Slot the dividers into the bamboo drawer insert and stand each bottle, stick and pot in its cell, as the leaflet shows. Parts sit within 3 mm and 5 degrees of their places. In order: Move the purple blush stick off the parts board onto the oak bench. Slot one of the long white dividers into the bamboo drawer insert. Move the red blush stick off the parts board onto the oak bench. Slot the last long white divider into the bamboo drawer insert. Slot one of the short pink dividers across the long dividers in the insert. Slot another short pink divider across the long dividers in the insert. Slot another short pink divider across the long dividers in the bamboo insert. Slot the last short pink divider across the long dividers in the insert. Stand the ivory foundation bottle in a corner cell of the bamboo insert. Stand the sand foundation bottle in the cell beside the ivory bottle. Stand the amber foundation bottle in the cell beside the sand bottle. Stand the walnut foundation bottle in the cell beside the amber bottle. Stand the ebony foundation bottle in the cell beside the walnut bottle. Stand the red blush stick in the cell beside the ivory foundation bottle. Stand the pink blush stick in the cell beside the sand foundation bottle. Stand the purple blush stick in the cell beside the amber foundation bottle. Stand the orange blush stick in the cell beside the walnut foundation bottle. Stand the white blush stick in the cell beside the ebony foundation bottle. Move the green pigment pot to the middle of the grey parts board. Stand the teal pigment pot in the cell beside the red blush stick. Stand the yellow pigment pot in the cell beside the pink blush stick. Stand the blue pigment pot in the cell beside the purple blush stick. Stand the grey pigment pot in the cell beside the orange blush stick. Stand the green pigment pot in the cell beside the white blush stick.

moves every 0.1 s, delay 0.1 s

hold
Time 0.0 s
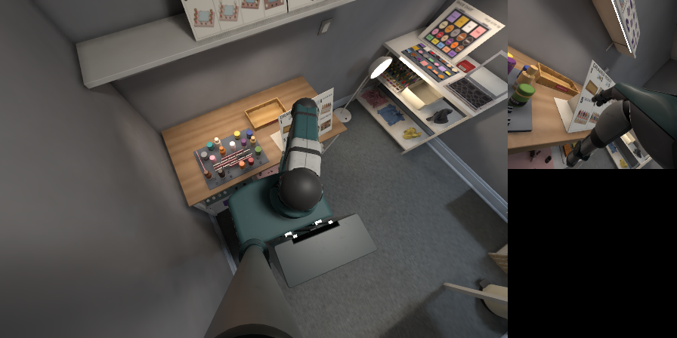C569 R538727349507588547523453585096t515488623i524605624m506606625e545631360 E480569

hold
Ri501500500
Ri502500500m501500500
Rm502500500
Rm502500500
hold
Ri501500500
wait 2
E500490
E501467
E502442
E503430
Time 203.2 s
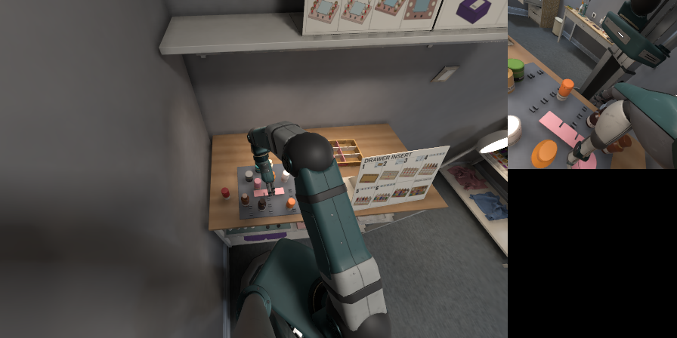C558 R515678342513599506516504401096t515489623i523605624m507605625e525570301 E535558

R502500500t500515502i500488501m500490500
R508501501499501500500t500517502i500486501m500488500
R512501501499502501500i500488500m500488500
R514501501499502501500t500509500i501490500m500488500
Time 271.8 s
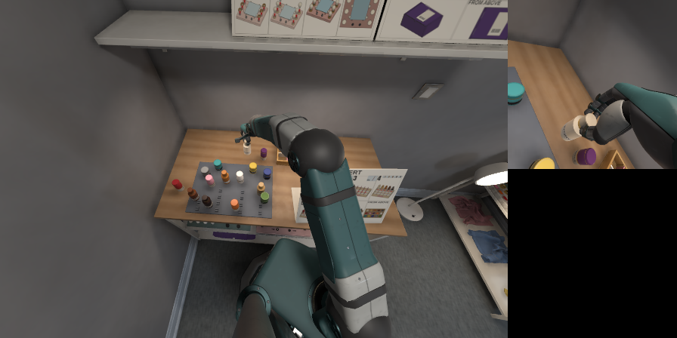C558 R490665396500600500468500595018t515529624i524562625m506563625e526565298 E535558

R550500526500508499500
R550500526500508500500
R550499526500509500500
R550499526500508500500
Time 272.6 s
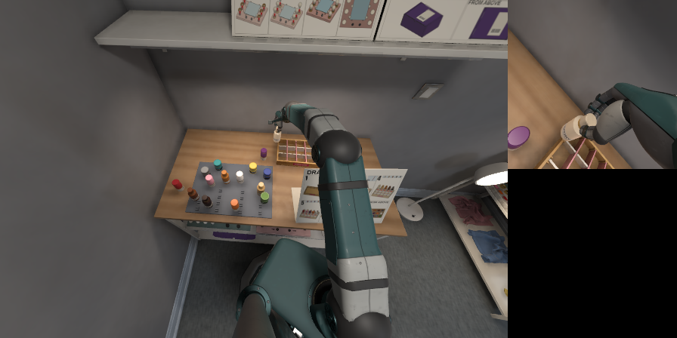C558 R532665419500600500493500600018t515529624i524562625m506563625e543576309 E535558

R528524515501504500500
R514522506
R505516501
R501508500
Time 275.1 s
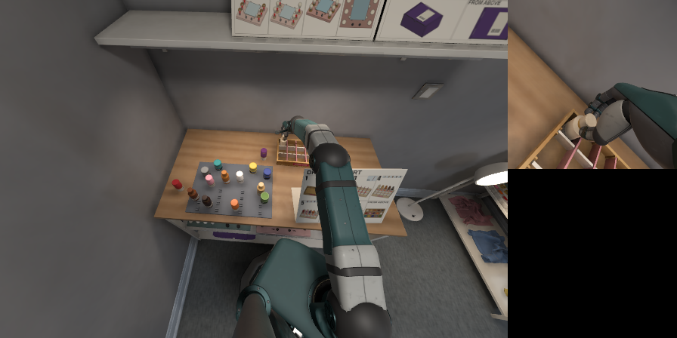C558 R542687424499600502499498600023t515526624i524564625m506565625e548595316 E535558

Rt500495500i500508500m500507500
Rt500498500i500504500
Rm500501500
hold
R500498500
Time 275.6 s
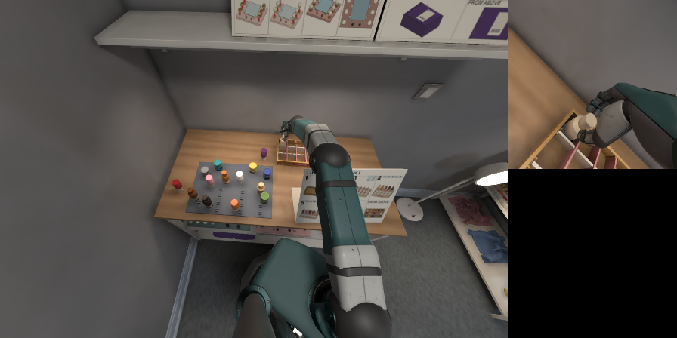C558 R542687424499600502499498600036t515521624i524573626m507573625e548595316 E535558

R500488500
R499478497
R493473484500499500500
R487475470500498500500
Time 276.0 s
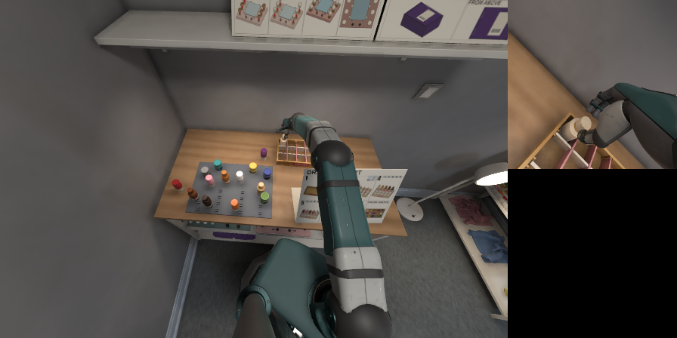C558 R541681423499600502498498600036t515521624i524573625m507573625e548591315 E535558

R482482460499497500500
R479491454499496500500
R478495452499495500500
R478496451499495500500
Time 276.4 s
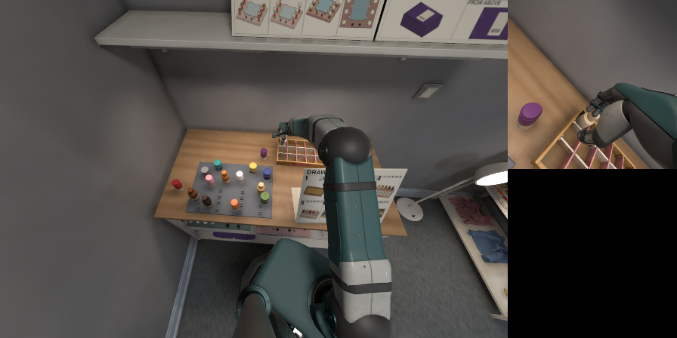C558 R534675405499600502493498600036t515521624i524573625m507573625e545571306 E535558

R477496451499495500500
R477496451499495500500
R477495451499494500500
R477495451499494500500
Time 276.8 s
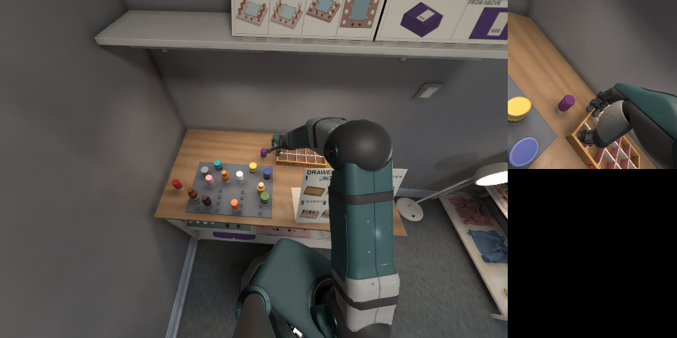C558 R524673384499600502486498599036t515521624i524573625m507573625e542558296 E535558

R477496452498494500500
R476496452498493500500
R476496452499493500500
R477497452499493500500
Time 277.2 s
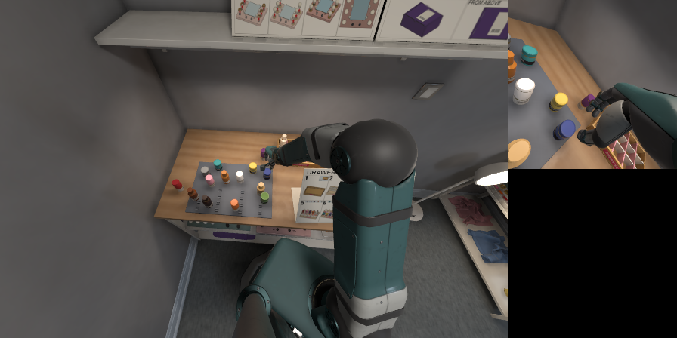C558 R515671363500600501476499597036t515521624i524573625m507573625e538548286 E535558

R478501454499492500500
R480507459499493500500
R487513475499496500500
R494516491
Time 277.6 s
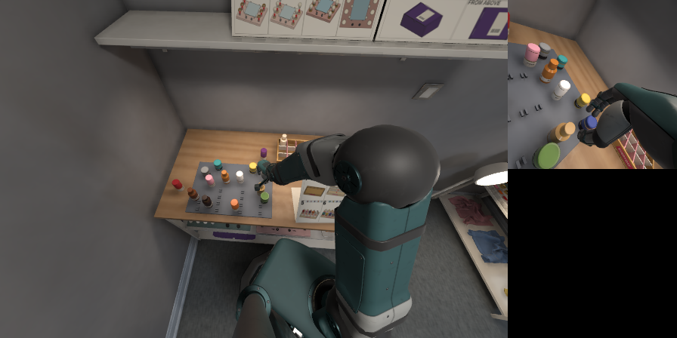C558 R507672344500600500467500594036t515521624i524573625m507573625e535543278 E535558

R497512499
R498506500500500500500
hold
hold
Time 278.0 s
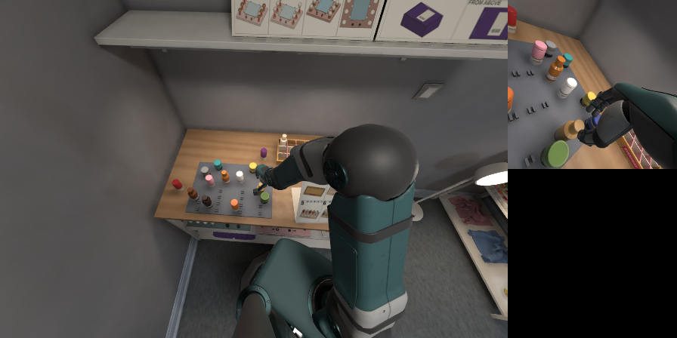C558 R506677343500600500466500594036t515521624i524573625m507573625e533545280 E535558

hold
R500506500
R500513499
R500518499
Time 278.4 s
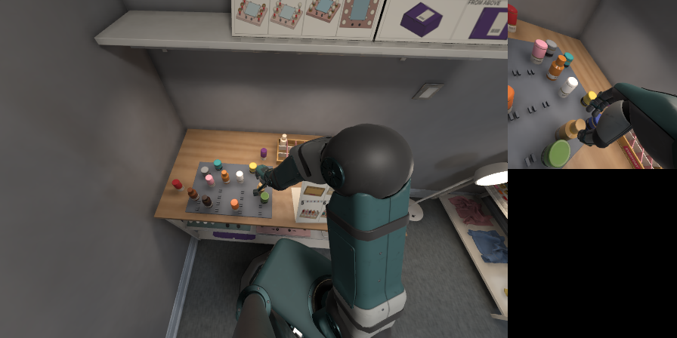C558 R506678343500600500466500594036t515521624i524573625m507573625e533546281 E535558

R500519499
R500516500
R500513500
R500507500
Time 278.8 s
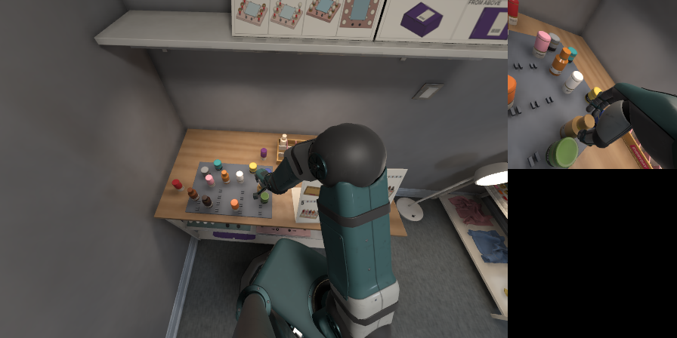C558 R506686343500600500466500594036t515521624i524573625m507573625e531551287 E535558

R500502499
hold
hold
Rt500504500i500495500m500495500
hold
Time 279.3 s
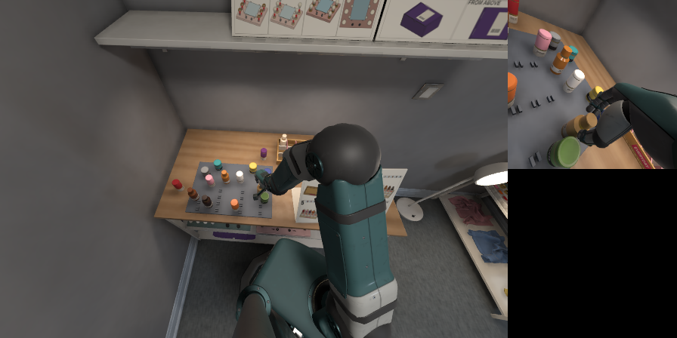C558 R506687343500600500466500594036t515521624i524573625m507573625e530552288 E535558

Rt500504500i500494500m500495500
Rt500503500i500494500m500495500
Rt500503500i500494500m500495500
Rt500503500i500494500m500495500
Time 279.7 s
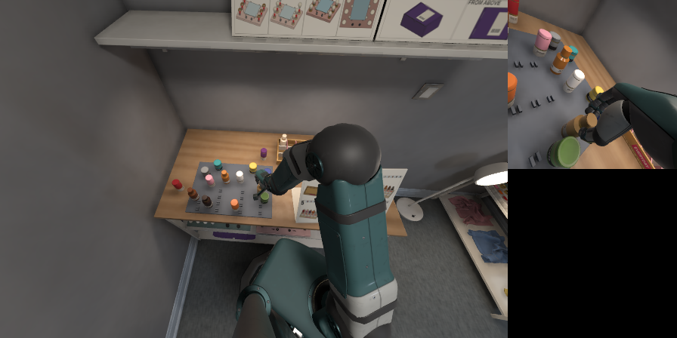C558 R506687343500600500466500594025t515525624i524566626m507567625e530552288 E535558

Rt500503500i500494500m500495500
Rt500502499i500498499m500499499
Rt501509498i499496498m500497498
Rt501515496i498494497m499495497
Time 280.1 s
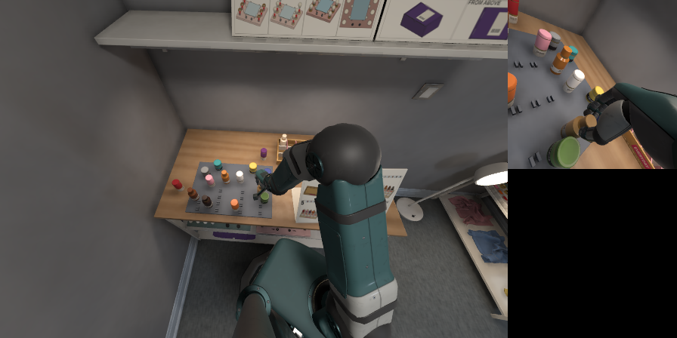C558 R506687343500600500466500594020t515526624i524561626m507563626e530552288 E535558

R500498500t501516496i498493498m499493498
R500488500t501516496i499492498
R501476502m500492498
R506465508500502500500i499491497m500492497
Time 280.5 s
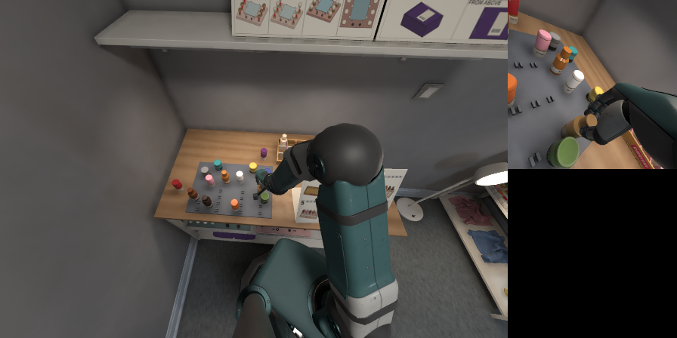C558 R506685343500600500466500594018t515529624i524561625m506563625e531551286 E535558

R511459517500504500500
R518467529500506500500
R524480538500507500500
R528491544500508500500
